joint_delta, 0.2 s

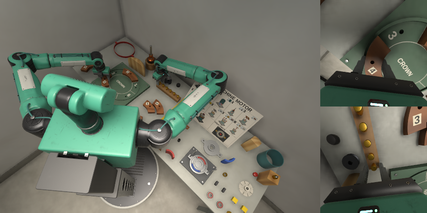R joints 94 45 -109 103 -90 74 8, 576 -226 55, 0 1 -100, -77 64 1, 33. L joints 91 40 -106 104 87 -74 64, 567 183 41, 0 0 -100, 0 -100 0, 49. Torso joints 573. Base. Camera -146 -245 1015, 47 0 -88, 8 -100 4

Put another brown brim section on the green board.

R500500500501499500501500 L500500500501500499501490 B500500500
